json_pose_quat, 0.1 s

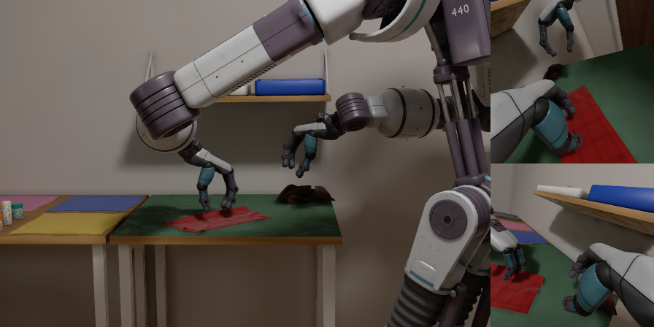R 542 -157 900, 36 16 -92, 91 -28 31, 44, tips 21 26 153, 30 90 155, 6 90 154. L 642 58 808, 0 -2 -100, 11 99 -2, 48, tips 21 -24 153, 30 -92 155, 6 -92 154. Base. Camera -784 1398 1202, 69 -71 -14, -72 -70 -1
{"right": {"position": [0.542, -0.157, 0.900], "rotation": [0.049, 0.777, 0.597, 0.193], "gripper": 0.044, "thumb": [0.021, 0.026, 0.153], "index": [0.030, 0.090, 0.155], "middle": [0.006, 0.090, 0.154]}, "left": {"position": [0.642, 0.058, 0.808], "rotation": [0.002, 0.057, 0.998, -0.008], "gripper": 0.048, "thumb": [0.021, -0.024, 0.153], "index": [0.030, -0.092, 0.155], "middle": [0.006, -0.092, 0.154]}, "base": [0.000, 0.000, 0.000]}

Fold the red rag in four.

{"left": {"position": [0.642, 0.058, 0.805], "rotation": [0.001, 0.057, 0.998, -0.002], "gripper": 0.047, "thumb": [0.022, -0.024, 0.153], "index": [0.030, -0.091, 0.155]}}
